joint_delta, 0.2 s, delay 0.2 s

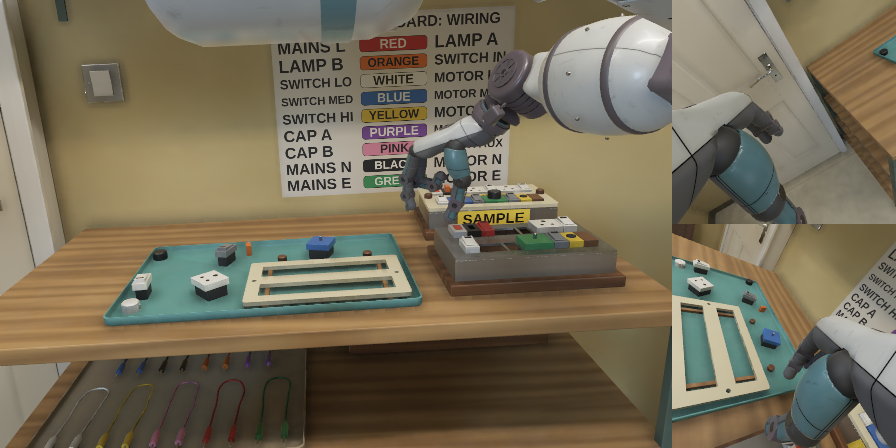R joints 61 64 -59 88 104 -49 -42, 706 -378 126, 6 12 -99, 63 76 13, 35, tips 21 20 153, 21 97 155, 8 54 93. L joints -3 54 41 123 64 -91 6, 460 575 292, 0 0 -100, -100 0 0, 119, tips 21 14 152, 30 -130 154, 6 -130 154. Torso joints 554. Base. Camera -235 -196 396, 95 -2 -30, -3 -100 -4

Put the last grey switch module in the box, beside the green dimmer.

R520377530406581349230501t500500500i500499500m500500500 L499499500499500500499500
